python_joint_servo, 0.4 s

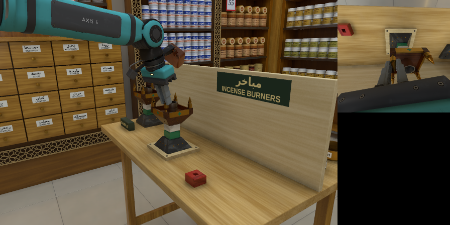R joints 1 -5 103 0 63 0, 682 -9 209, 32 0 -95, 2 100 0, 13. Camera 110 -587 395, 68 68 -27, 70 -72 -3
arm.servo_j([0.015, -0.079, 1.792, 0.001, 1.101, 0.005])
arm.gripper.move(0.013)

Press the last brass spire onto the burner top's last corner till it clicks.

arm.servo_j([0.015, -0.075, 1.824, 0.001, 1.066, 0.005])
arm.gripper.move(0.000)
